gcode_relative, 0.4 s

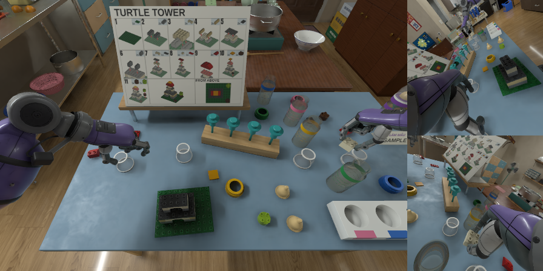R 471 -432 883, -8 11 -99, 82 58 0, 15, tips 15 26 124, 16 67 125, 7 45 63, -10 42 56. L 412 200 888, 0 0 -100, -34 94 0, 39, tips 15 -9 116, 15 -84 117, 6 -43 74, -10 -40 66. Base. Head 0 52. Camera 159 0 1313, 61 0 -79, 0 -100 0

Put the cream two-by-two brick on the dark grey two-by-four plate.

T1 G91 G1 X-25.3 Y81.6 Z42.6 A0.4 B-0.3 C10.8 S0.4
T2 G91 G1 X0.0 Y0.0 Z0.0 A0.0 B0.0 C0.0 S39.6
